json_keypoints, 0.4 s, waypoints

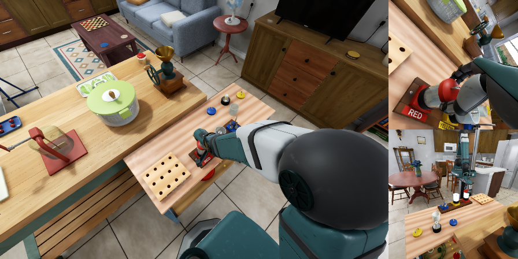R 244 474 134, 18 0 -98, 16 99 3, 48, tips 14 16 124, 24 78 125, 7 79 124. Base. Head 50 57. Camera -15 227 805, 35 42 -84, 77 -64 0
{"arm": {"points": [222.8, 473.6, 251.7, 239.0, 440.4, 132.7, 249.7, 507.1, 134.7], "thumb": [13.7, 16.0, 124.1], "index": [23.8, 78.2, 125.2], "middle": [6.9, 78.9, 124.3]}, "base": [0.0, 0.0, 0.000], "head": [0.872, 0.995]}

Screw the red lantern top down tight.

{"arm": {"points": [270.5, 436.9, 244.8, 224.5, 455.3, 132.3, 265.9, 489.9, 133.9], "thumb": [16.2, 21.5, 123.3], "index": [23.4, 76.8, 125.2], "middle": [6.2, 75.0, 124.3]}}
